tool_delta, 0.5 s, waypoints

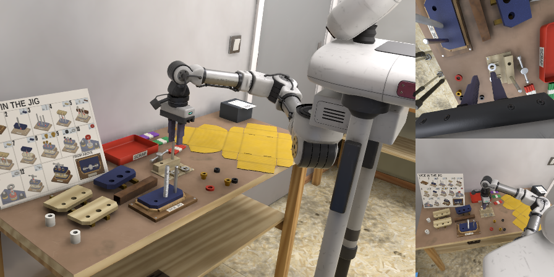R -57 575 1416, 0 100 -1, -77 1 64, 25. Base. Camera 1547, 3 37 93, 100 -9 0

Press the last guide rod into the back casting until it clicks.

R420582512499500500500
